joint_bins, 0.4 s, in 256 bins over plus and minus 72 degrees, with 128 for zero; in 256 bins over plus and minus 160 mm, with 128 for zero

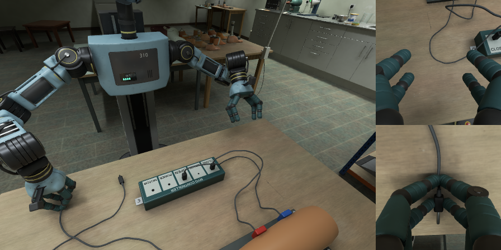R joints 47 56 -42 96 68 -101 121, 487 -337 816, 0 0 -100, -5 -100 0, 0, tips 19 -4 131, 19 6 132, -19 12 130, -19 -12 130. L joints 9 57 10 131 57 -84 112, 495 313 960, 70 -12 -71, -17 -99 1, 72, tips 19 44 131, 19 -44 131, -19 -44 131, -19 44 131. Torso joints 598. Base. Camera 894 -117 1345, -71 34 -62, 41 91 3

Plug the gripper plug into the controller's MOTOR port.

130 128 130 135 129 126 132 0 128 128 128 128 129 129 128 128 128 128 128 128 128 128 128 128 128 128 128 165 128 128 128 128 128 128 128 128 128 128 128 128 128 128 128 128
